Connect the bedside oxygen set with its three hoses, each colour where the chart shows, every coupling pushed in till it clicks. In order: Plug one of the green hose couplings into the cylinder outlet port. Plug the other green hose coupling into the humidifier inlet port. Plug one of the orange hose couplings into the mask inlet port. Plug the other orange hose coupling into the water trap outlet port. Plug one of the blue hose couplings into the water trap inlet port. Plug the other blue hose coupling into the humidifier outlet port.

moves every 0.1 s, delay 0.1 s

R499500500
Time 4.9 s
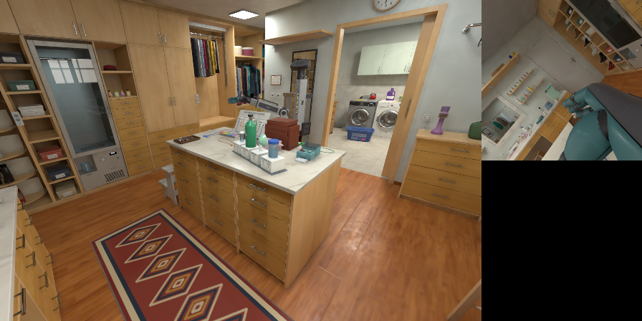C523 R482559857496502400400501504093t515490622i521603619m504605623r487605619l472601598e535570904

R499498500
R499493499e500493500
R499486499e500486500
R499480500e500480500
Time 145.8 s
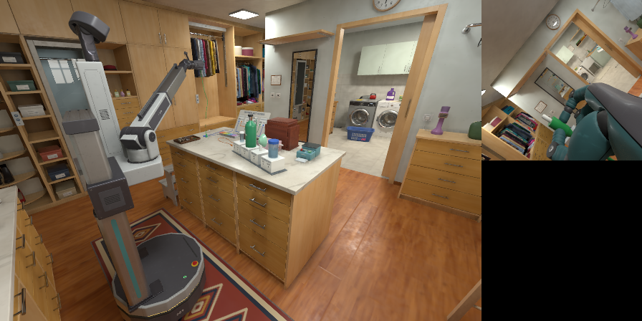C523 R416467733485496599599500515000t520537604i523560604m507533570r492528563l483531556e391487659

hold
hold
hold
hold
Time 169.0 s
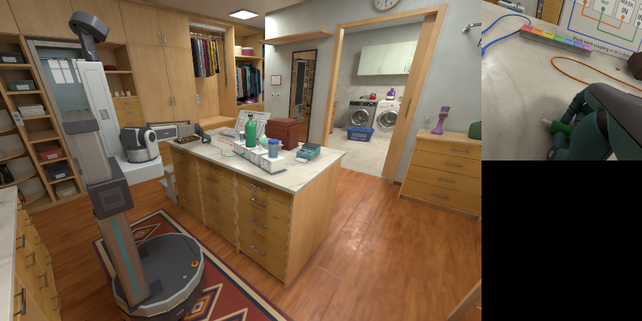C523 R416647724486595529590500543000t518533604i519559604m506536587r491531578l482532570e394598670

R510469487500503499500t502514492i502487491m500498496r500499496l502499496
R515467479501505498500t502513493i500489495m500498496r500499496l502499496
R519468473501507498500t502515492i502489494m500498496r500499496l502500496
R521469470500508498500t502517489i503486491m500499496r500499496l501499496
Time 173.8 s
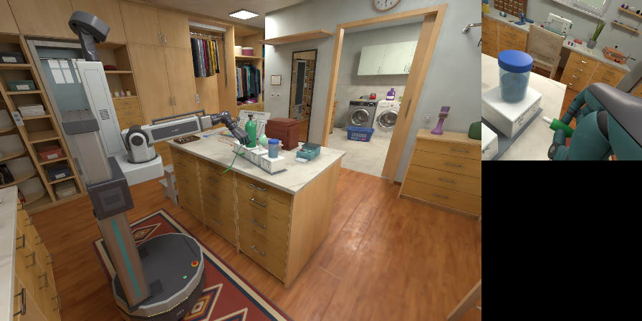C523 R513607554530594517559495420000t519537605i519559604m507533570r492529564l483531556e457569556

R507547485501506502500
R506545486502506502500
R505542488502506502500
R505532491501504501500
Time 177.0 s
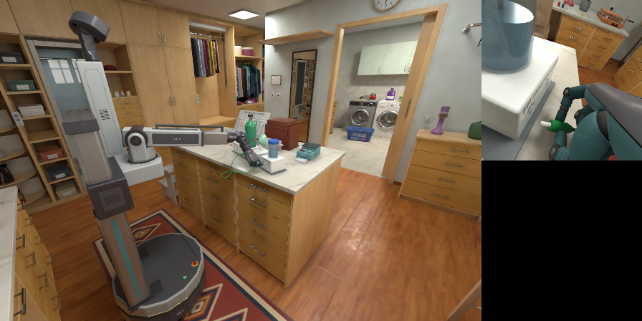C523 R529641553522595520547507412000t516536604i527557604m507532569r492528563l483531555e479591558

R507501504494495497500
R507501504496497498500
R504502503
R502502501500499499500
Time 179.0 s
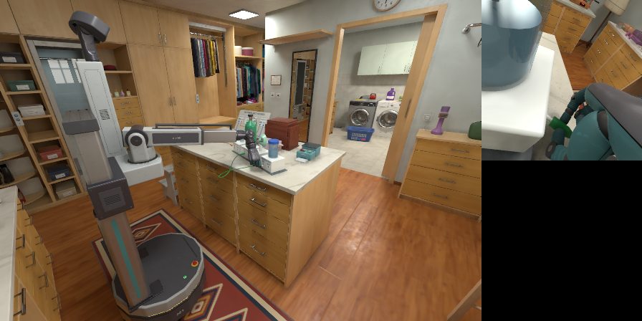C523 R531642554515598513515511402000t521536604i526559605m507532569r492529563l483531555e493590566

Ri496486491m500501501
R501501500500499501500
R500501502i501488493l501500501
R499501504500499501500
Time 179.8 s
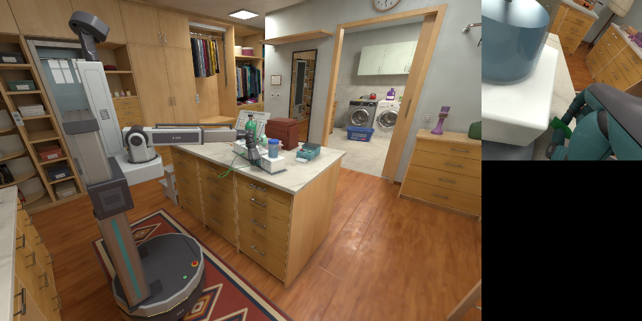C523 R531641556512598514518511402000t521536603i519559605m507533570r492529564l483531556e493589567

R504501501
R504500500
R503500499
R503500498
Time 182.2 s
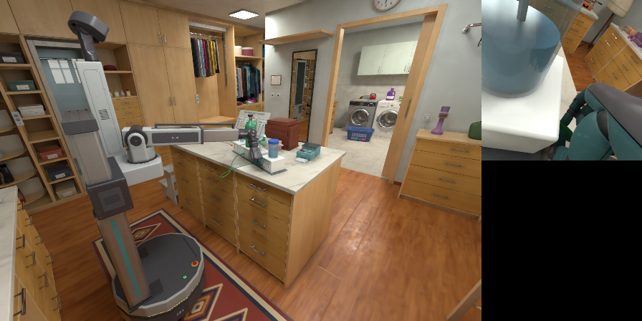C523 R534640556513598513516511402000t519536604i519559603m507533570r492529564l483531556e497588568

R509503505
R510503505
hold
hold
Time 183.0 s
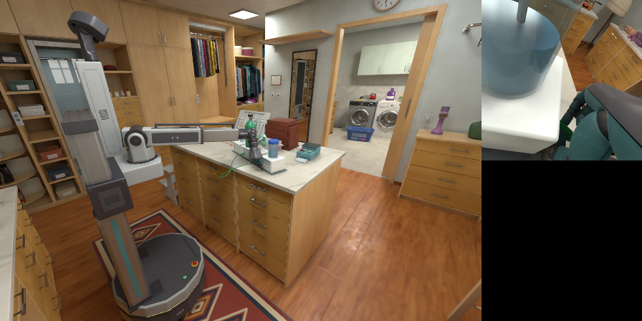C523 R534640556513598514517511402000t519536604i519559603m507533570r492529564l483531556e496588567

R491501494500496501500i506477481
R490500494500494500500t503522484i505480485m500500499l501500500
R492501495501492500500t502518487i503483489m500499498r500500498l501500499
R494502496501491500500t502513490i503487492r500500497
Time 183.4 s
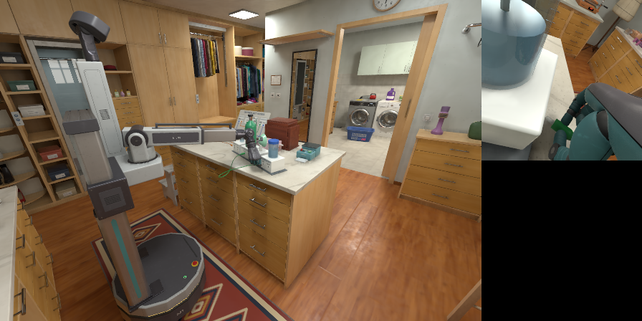C523 R530640554512598515525512404000t518536605i519558603m507532569r492529563l483531556e491588564

R495502496501490500500t501512491i502489493r500500498
R495502496501490500500i502488493m500500501r500500499l501500501
R495502495501491499500
R495502495501491499500
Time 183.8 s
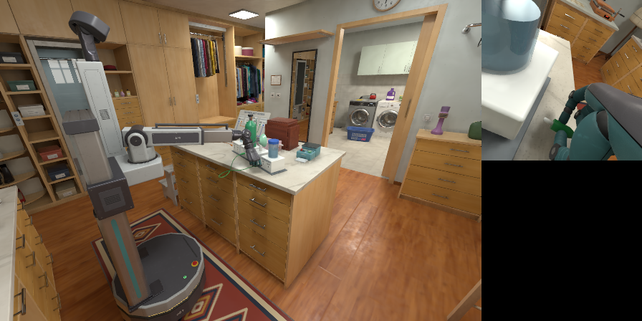C523 R528640552510598518539513409000t517536604i522559604m507532569r492528562l483531555e485588559

R494502495501492500500t503511492
R494503495501494500500
R494503495501496500500
R496502497
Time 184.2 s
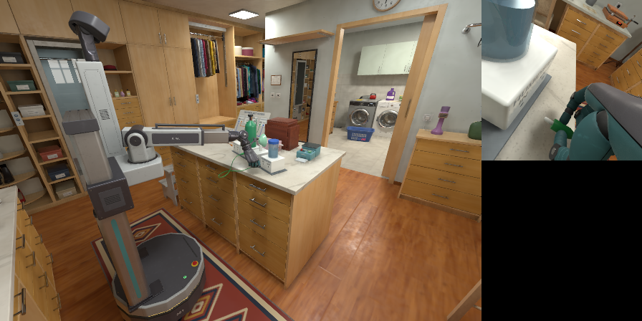C523 R525641550508598520548514413000t517536604i521559604m507532569r492528563l483531555e481588555

hold
R500502500
hold
R501501500
R505500502502499501500t504512492r499501500l500500502
R508500504504499502500
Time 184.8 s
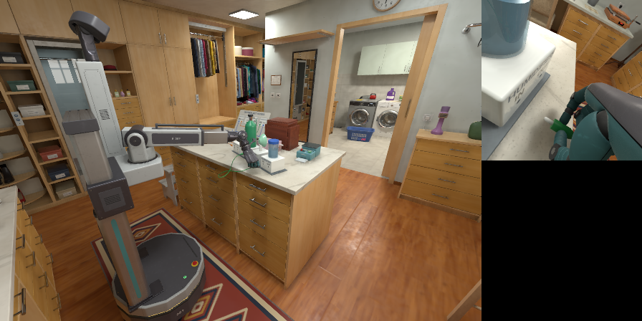C523 R524641550508597521548515413000t517536604i521559604m507532569r492528563l483531555e481588554

R509500505505500503500
R508500505505500504500
R508500505505499504500
R509500505504499503500
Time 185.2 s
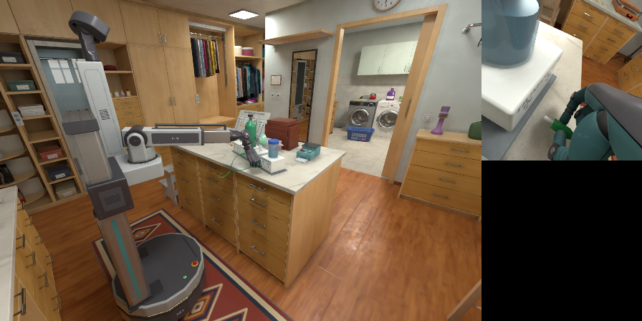C523 R528640552503596528548523415000t518536604i521559604m507532569r492529564l482531556e487586553

R510501506503500502500
R510502506
R506502504
hold
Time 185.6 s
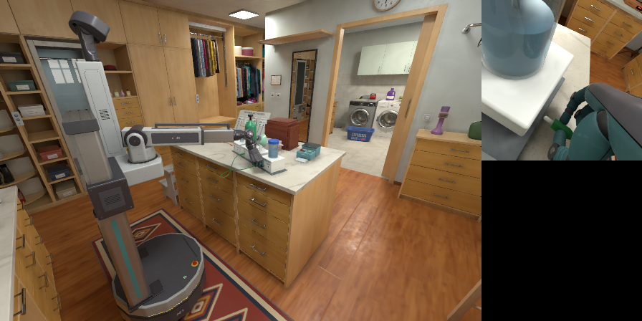C523 R532640554501595532547528416000t518536604i521559604m507532569r492529564l482531556e491586554

hold
R501500501501498499500
R502500501501497499500
R503500502
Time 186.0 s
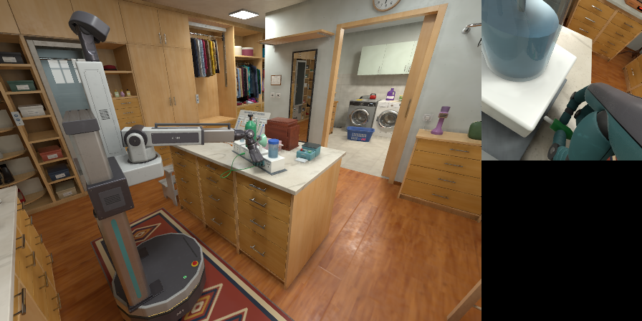C523 R532640554501595532549528417000t518536604i521559604m507532569r492529564l482531556e491585553

R505501503500499500500
R506502503
R505502502
R503501502
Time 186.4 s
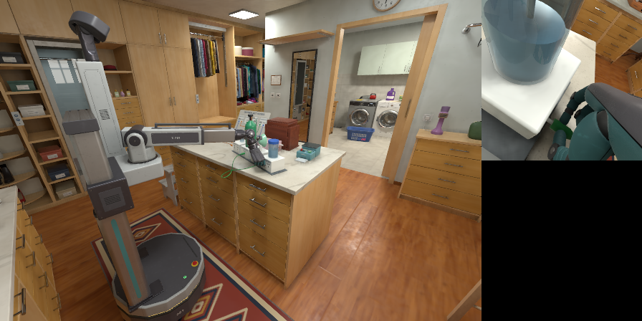C523 R534640555501595532550528418000t519536605i521558604m507532569r492529564l482531556e493585554

R502501501t504514491i501487492r500500499
Rt504517488i501485489
Rt504519486i503483488
Rt504522483i504482487
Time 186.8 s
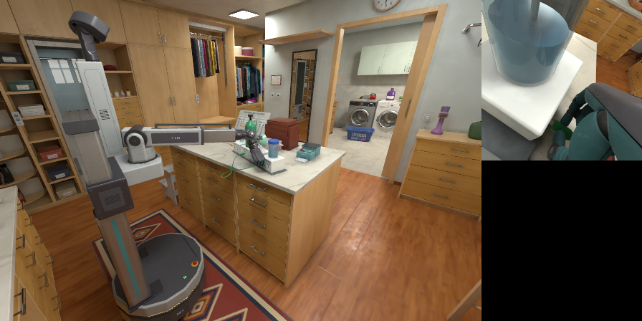C523 R534640556501595533550528418000t519536605i519557603m507532569r492529564l482531556e493585554

Rt504525479i505480484
R504502501t504527478i505479483
R506502502
R506502503
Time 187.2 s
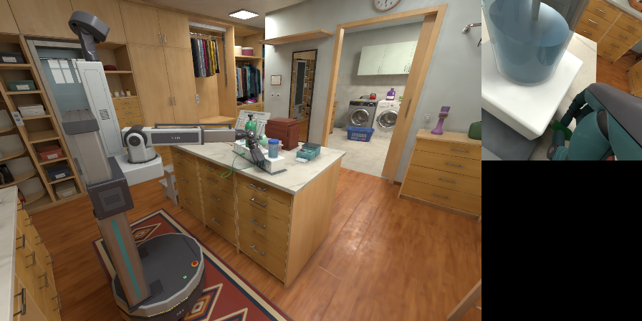C523 R534640556501595533550528418000t519536605i519557603m507532569r492529564l482531556e494585554

R506502503
R506502503
R506503503
R505503503
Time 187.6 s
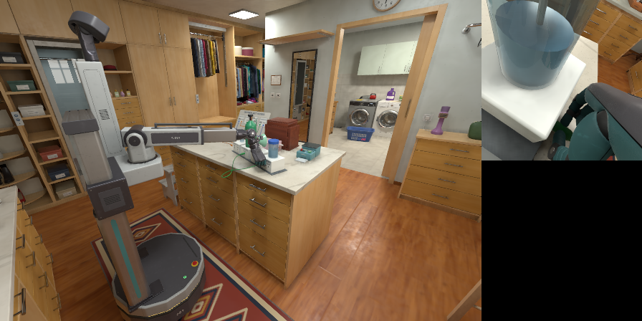C523 R536640556501595533550528418000t518536605i519557603m507532569r492529564l482531556e495586555

hold
hold
hold
R505502502t505526477
hold
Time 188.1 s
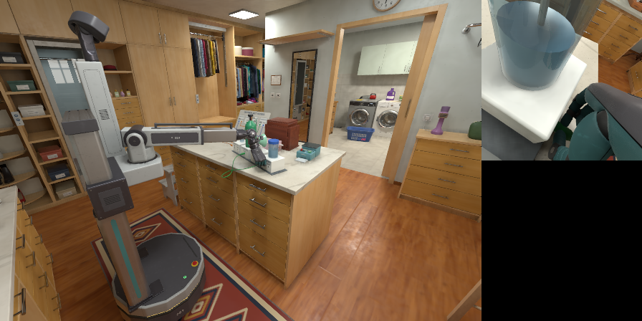C523 R536640556501595533550528418000t518536605i519557603m507532569r492529564l482531556e495586555

R506502502
R507502503
R508502504
R508502504t504525478i506478480
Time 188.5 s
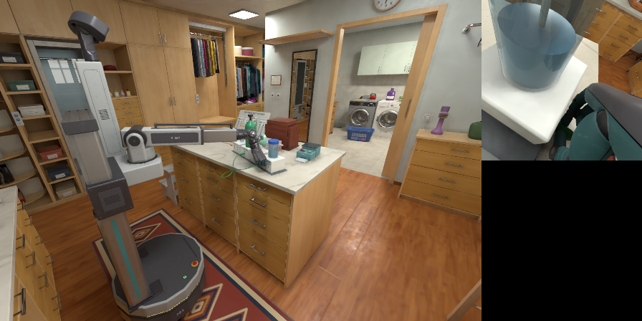C523 R537640557501595533550528418000t518536605i519557603m507532569r492529564l482531556e496586555

hold
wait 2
R503501501
R502501501
R503500501
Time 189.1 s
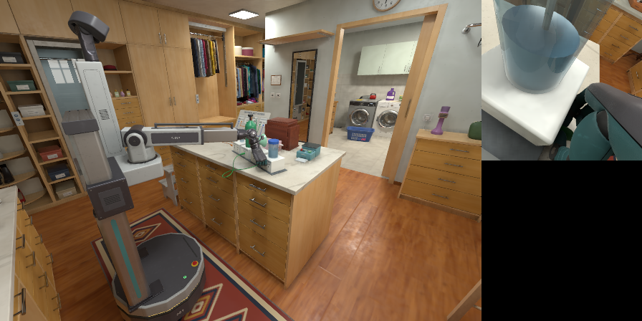C523 R537640557501595533550528418000t517536605i519557603m507532569r492529564l482531556e496585555

R504500502
R505500503
R506500503
R506501503
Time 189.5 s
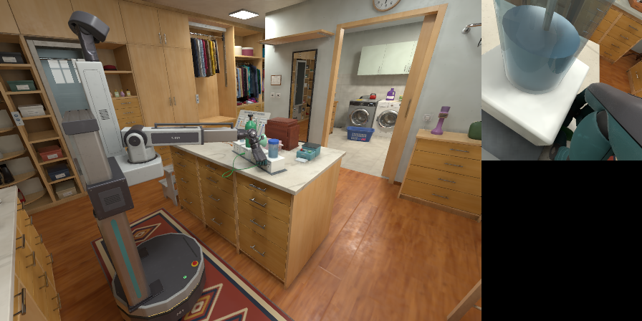C523 R537639557501595533550528418000t517536606i519558604m507532569r492529564l482531556e496585555

R506501503
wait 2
R504501502
R502501501
R500502499
R498502498
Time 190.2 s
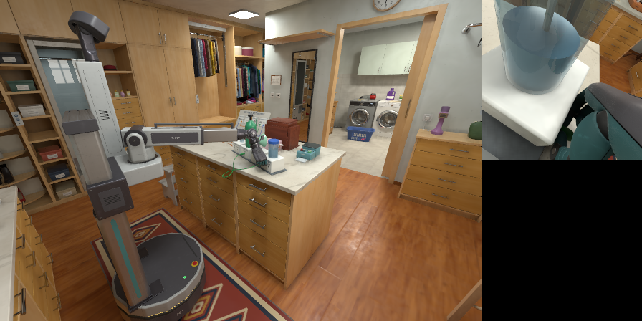C523 R537639557501594533550528418000t517536606i519558604m507532569r492529564l482531556e496585555

hold
hold
hold
hold
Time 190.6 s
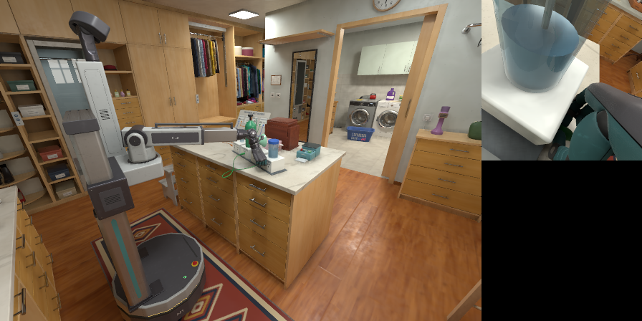C523 R537640557501595533551528418000t518536606i519557603m507532569r492529564l482531556e495585555

hold
Rt502519486i504484488
Rt500505497i501496498r500500499
Rt500499500i500501500r501500500l500500499
Rr499500500l499500500
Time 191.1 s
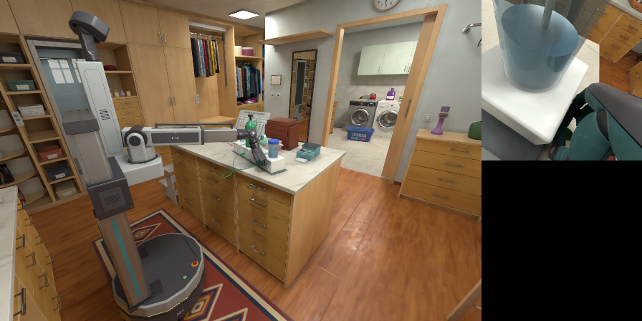C523 R536640557501595533550528418000t518536606i519558604m507532569r492529564l482531556e495585555

R501502500t500499500r499500500l500500501
Rt500499499i500501500l500500501
Rt500496499i499504501l501500500
Rt500493500i499509502m500501507r500500504l501500502
Rt499490499i498510502m500501511r500501507l501500505
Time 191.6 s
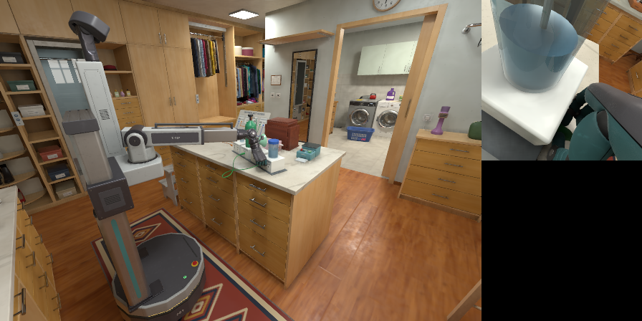C523 R537640557501595532550528418000t518532605i519561604m507532570r491529564l482531556e495585555

Rt499495499i499506501m500502511r500501505l500501510
Rt499499498m499503509r500500506l500501510
Rt500502499m499503507r500500505
Rr500500505l500501503
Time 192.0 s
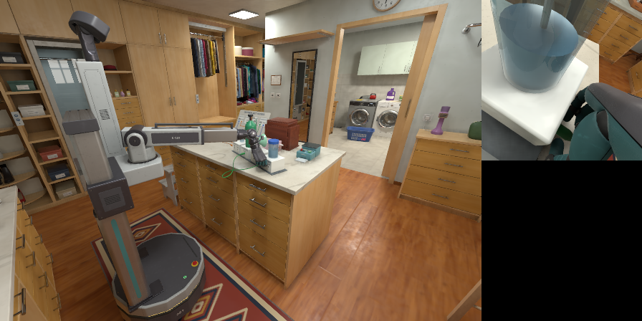C523 R537640557501595533550528418011t517526604i517569605m506534583r492530573l482531566e495585555

Rr500501503l500501502
R500499500l500501502
R500492498m500501501r500501502l500500503
R498485497r500501501l500500502
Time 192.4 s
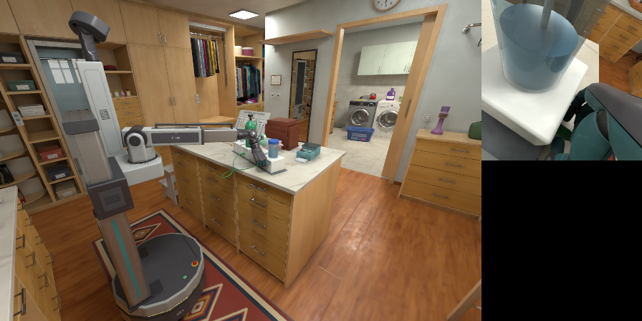C523 R536639557501595533550528418010t518527604i517569605m506536586r492530577l482532569e495584555

R492481499499501499500
R485483505499501497500l501500501
R477490514498502495500
R471497521497503494500
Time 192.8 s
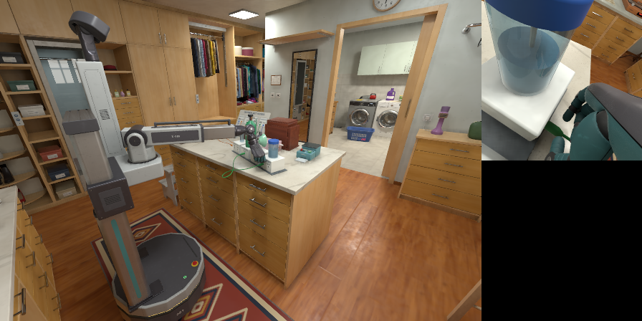C523 R532631557504595531550525417010t517527604i517569605m506536586r492531578l482532570e487578557

R466501526497503493500
R462501528498503493500
R461500530498503494500
R461499531498503495500
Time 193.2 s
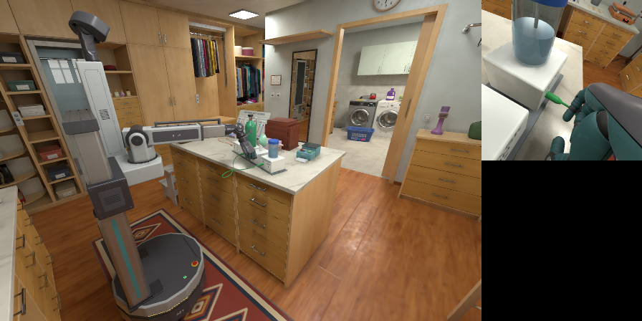C523 R517630569516595527548516414010t517527604i517569605m506536586r492531578l482532571e468580570

R463499533499503496500
R465499536499503497500
R467500539499503498500
R471501540499503499500
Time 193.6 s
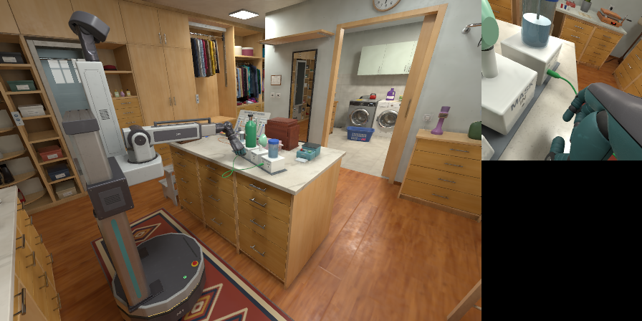C523 R502629585524594523545511411010t517527604i517569605m506536586r492531578l482532571e452580584

R476502537499503499500
R481502531499502500500
R487502522499501501500
R493502513
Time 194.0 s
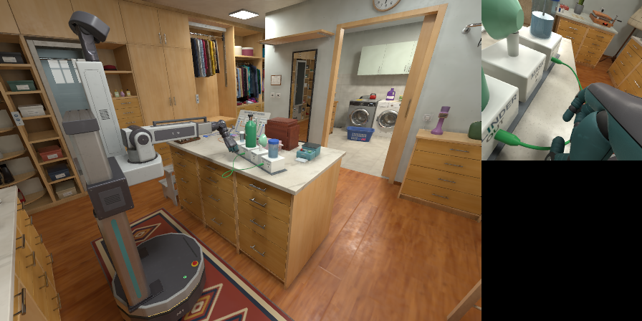C523 R492629600526594521541508409010t517527604i517569605m506536586r492531578l482532571e446581598

R497502505
hold
hold
hold
